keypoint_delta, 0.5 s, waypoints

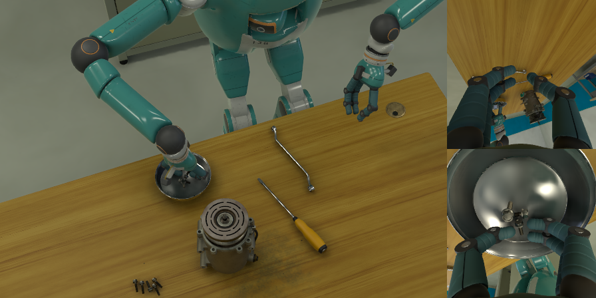R -172 1713 1062, 9 98 20, -91 0 43, 17, tips 0 -18 129, 12 16 130, -12 16 130. L 279 1569 1147, -23 88 -42, 46 -28 -84, 18, tips 0 18 145, 12 -17 147, -12 -17 147. Camera 1729, -4 83 55, 100 4 0

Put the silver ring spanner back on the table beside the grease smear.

R509445501503500497495500501t500500500i500501501m500501500 L500500500502499496498501504t500500500i500500500m500500500
